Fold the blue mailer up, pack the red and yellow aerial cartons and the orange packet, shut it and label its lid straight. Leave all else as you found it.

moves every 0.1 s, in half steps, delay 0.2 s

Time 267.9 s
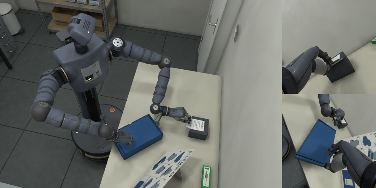C554 R472819403490599496592511537030t515525624i521569626m504569626r488570622l473571609e384737400 L573835444572567483435574515000t515457622i522446625m506445625r490460559l479460553e538793530

L480482505t505472485m498521487r499499499l500499499
L470472507e506484506
L469468508e506484506
L469468508t504475486i497521489r500498499e504486504
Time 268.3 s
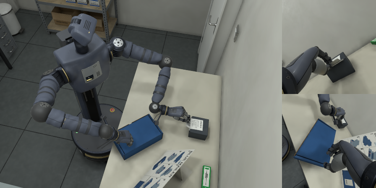C554 R473820403490599496592511537030t515525624i521569626m504569626r488570622l473571609e384737400 L571833444571568483434573516000t515456621i522447625m506447625r490459557l478459552e539792530

L465462509e504486504
L459452509500500500500e504486504
L453440512e504482501
L453434512e504478499
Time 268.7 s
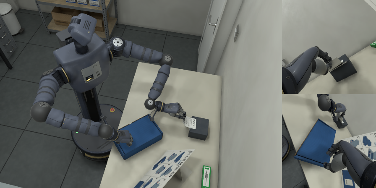C554 R473820403490599496592511537030t515525624i521569626m504569626r488570622l473571609e384737400 L563825446571568483434573516000t516456621i523447625m507448625r490457556l478458551e540789531

L459430509e504472496
L467432507e504474496
L482458504e503484497
L493486501e501494499
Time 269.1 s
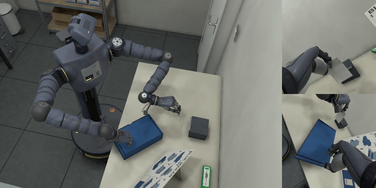C554 R472819403490599496592511537030t515525624i521569626m504569626r488570622l473571609e384737400 L554810448571568483434573516000t516456621i523447625m507448624r490457556l478458551e541784531

hold
L500502500
Lt503475487
hold
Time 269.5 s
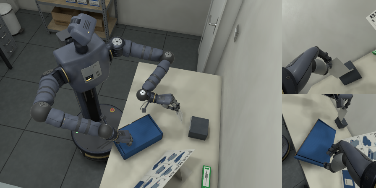C554 R472819403490599496592511537030t515525624i521569626m504569626r488570622l473571609e384737400 L552807449571568483434573516000t516456621i523447625m507448624r490457556l478458551e541782531

L477500494497508497500
L435500485493522493500
L407500479490532487500e493512479
L399500476489534486500e493506470
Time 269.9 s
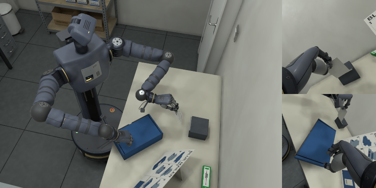C554 R472819403490599496592511537030t515525624i521569626m504569626r488570622l473571609e384737400 L549807448571567479436574518000t516456621i523447625m507448624r490457556l478458551e541782530

L400500475490534487500
L400500475490534487500
L400502475490536487500
L401502476490536487500e482544476
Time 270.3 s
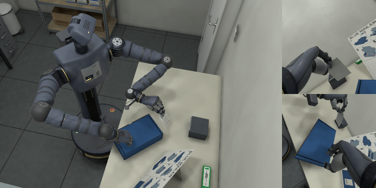C554 R472819403490599496592511537030t515525624i521569626m504569626r488570622l473571609e384737400 L527806441569557456449582527000t516456621i523447625m507448624r490457556l478458551e539785524

L401500476490534487500e478568486
L403500475490534487500e473576493
L407502476490534487500e473560490
L413508476490532487500e479534481
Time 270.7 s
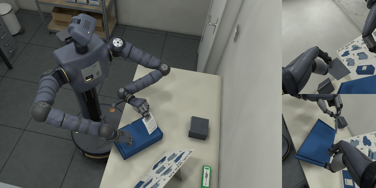C554 R472819403490599496592511537030t515525624i521569626m504569626r488570622l473571609e384737400 L507806436562548438463588532000t516456621i523447625m507448624r490457556l478458551e535794518

L435524476493526490500t503476487m498518487e483518480
L466548480496516496500e486520491
L489550486e490520498
L500528494499502499500
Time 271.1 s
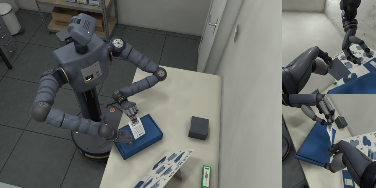C554 R472819403490599496592511537030t515525624i521569626m504569626r488570622l473571609e384737400 L488809429549538422480592532000t516456621i523447625m506448624r490457556l478458551e530803515

hold
hold
hold
L504506493503506497500
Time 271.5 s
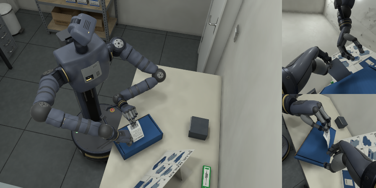C554 R472819403490599496592511537030t515525624i521569626m504569626r488570622l473571609e384737400 L487815428548537420481593532000t515457621i523448625m506448624r490457556l478458551e528806514

L507516487506510492500
L504524496504508493500t502476488m499518488
L497526508501504496500
L491528514503502500500
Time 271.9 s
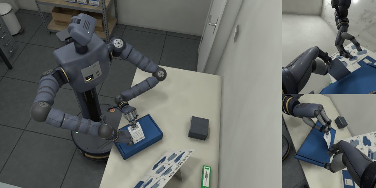C554 R472819403490599496592511537030t515525624i521569626m504569626r488570622l473571609e384737400 L488817426546537419486593535000t515457621i523448625m506448624r490457556l478458551e530805516

L488528517506500503500
L488526517508500506500e497508503
L490526515508500506500e499504501
L493524513507500504500
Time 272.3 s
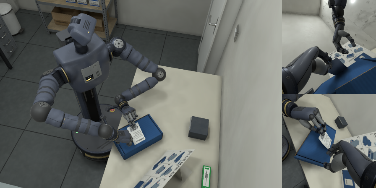C554 R472819403490599496592511537030t515525624i521569626m504569626r488570622l473571609e384737400 L486823430544540420486591538000t515457622i523448625m506448624r490457556l478458551e529807518

L493524513508500503500
L496514507506500503500
hold
hold
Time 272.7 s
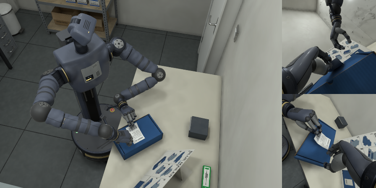C554 R472819403490599496592511537030t515525624i521569626m504569626r488570622l473571609e384737400 L485828432543546422483589543000t515457622i523448625m506448624r490457556l478458551e529809518

R528514526 L497500497
R556528552 L494500497
R567536563500502500500 L494500497
R561532557 L494500497
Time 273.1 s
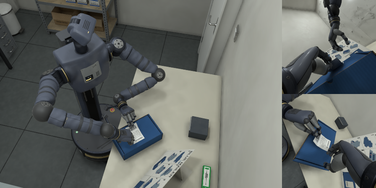C554 R474820405490599496592511537030t515525624i521569626m504569626r488570622l473571609e386737401 L484829432543546422482588543000t515457622i523448625m506448624r490457556l478458551e528809518

R536520534
R511506511
Lt502477489i496520489
hold
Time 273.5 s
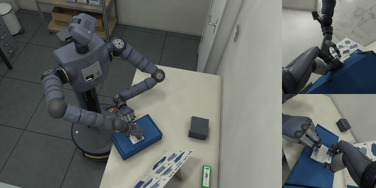C554 R487827416490599496593511536030t515525624i521569626m504569626r488570622l473571609e401738405 L483829432543546422482588543000t515457622i523448625m506449624r490457556l478458551e527810517

hold
hold
R500512500
R500524500
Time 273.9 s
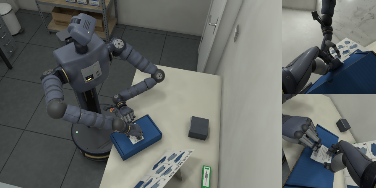C554 R487827416490599496593511536030t515525624i521569626m504569626r488570622l473571609e401738405 L483829431543546422482588543000t515457622i522448624m506449624r490457556l478458551e527810517

R500532500
R500532500 Li496521488
R500532500
R496534499
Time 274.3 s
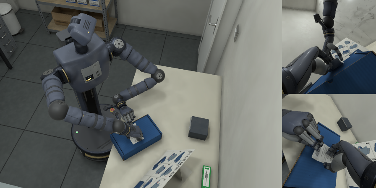C554 R487831416490599496593511536030t515525624i521569626m504569626r488570622l473571609e402740405 L483829431543546422482588543000t515457622i522448624m506449624r490457556l478458551e527810517

R493532498i500504501
Ri500506502m500502500 Lt501481492i497515492m499513492
Ri500508502 Lt500493498i499505498m500504498
Ri500509503 Lt500501500i500499500m500499500
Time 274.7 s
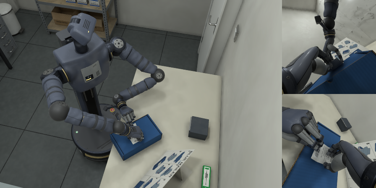C554 R488833417493600497593508536026t515525624i521564623m504567625r488570622l473571609e403742404 L483829432543547423482588543000t515458622i523448624m506449624r490457556l478458551e527810517

Ri500510503m499503501 Lt500502500i501498500m500498500
Ri500511503 Lt500502499i500496500m500496500
Ri500512503m500503502 Lt500501499i500495500m499495500
Ri500513503m500503502 Lt500506500i500490501m500489501r500502504l500501501
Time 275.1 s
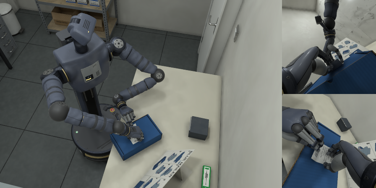C554 R488834417493600497593508536027t515525624i521564624m504568624r488570622l473571609e403742404 L483829432543546423482588543000t515463623i523447624m506448624r490457556l478458551e527810517

Ri500513503 Lt500508500i501491501r500501503l501502505
Ri500514503m500503502 Lt500508501m501493501r500502507l500501504
Ri500515503 Lt500506500r500500504l500501502
Rm500502502 Lr500500504l500500502
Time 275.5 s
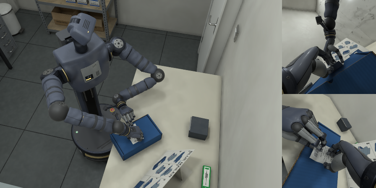C554 R487833416493600497593508536028t515525624i521565624m504569624r488570622l473571609e402742404 L483828432543546422483589543018t515470624i523437625m506438625r490458559l478460553e527810517

Ri500516503m500502502 Lr500500502
Lt500501501r500500502
Ri500517502 Lt500500501l500500502
Lt501499501r500501501
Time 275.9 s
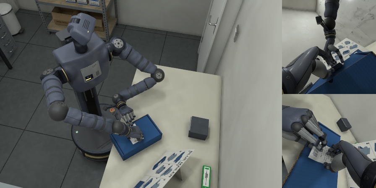C554 R487833416493600497593508536029t515525624i521566625m504570625r488570622l473571609e402742404 L482828432543546422483589543026t515476624i523435625m507435625r490459564l478460557e527810517

Ri500518502m500501502 Lr500501501
Lt501499500i500499500r500501501l501500501
Ri500519502 Lt500499500
Lt500499500
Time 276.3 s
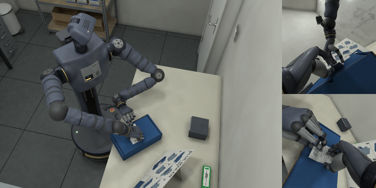C554 R487833416493600497593508536029t515525624i521567625m504570625r488570622l473571609e402742404 L482828432543546422483589543025t515475625i523435625m507435625r490460566l478460559e527810517

Ri501520502m500501502 Lt500499500l500501501
Lt500499500
Ri501520502 L506504494
L509506492
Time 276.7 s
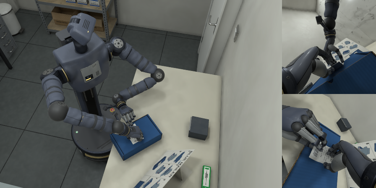C554 R487833416493600497593508536029t515524624i521567625m504570626r488570622l473571609e402742404 L482828432543546422483589543024t515473625i523434625m507435625r490460566l479461560e527810517

Ri501520501m500500501
Ri501520501
Ri501520501
hold
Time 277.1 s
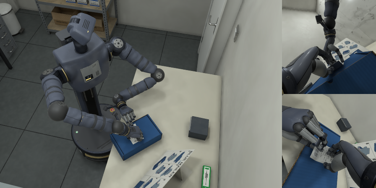C554 R487833416493600496593508536030t515524624i521569625m504570626r488570622l473571609e402742404 L483829432543546422483589543021t515471624i523434625m507435625r490460566l478461560e527810517

L506502494t500503501
L504490496501496504500
L504474499503492509500t500504500
Rm500499500 L508466511503492509500t499501500e504492499
R494528500i501519501 L517470529501494507500t499498500e514486514
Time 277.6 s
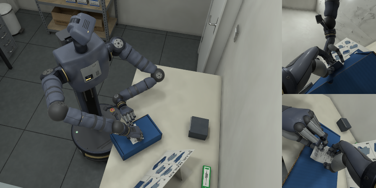C554 R487833416493600497593508536031t515524624i521570625m504570626r488570622l473571609e402742404 L483828431543546423482588543022t516472624i523434625m507435625r490460566l478461560e527810517

R491500506 L530478551503496506500e525482543
R490464515 L539484571504498504500e533478568
R478458544i501508501 L541484585e534472587
R461478569i500488500 L537484590501500501500e530466594
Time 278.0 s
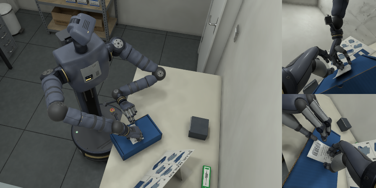C554 R486833416492600497593509536035t515524624i521579626m504569626r488570622l473571609e401741404 L486821438544551426474586544023t515473625i523434625m507435625r490460566l478461560e530807521

R462510559i499483499 L523490561
R483530525i499486498 L508496523
R497540500 L503502497
R501544496i500497500
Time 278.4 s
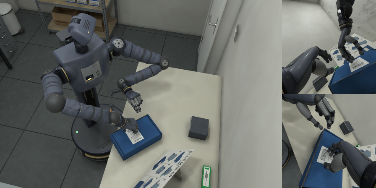C554 R480828428490599496593510536033t515524624i522576627m504569626r488570622l473571609e401730409 L494818455544553427473585545023t515472625i523434625m507435625r490460566l478461560e537801539

R501528499i500499500
R494518500m500503501
R494490500m500504501
R496456499i500503501
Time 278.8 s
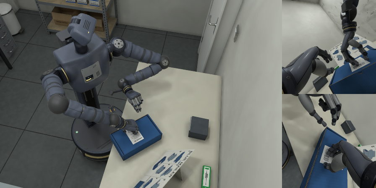C554 R480834428491600497593509536028t515524624i521567625m504566624r488570622l473571609e403733409 L494818455544553427473585545023t515472625i523434625m507435625r490460566l478461560e537801540

R500452497
R499474501i500500501m499500500
Ri500499500m500499500
hold
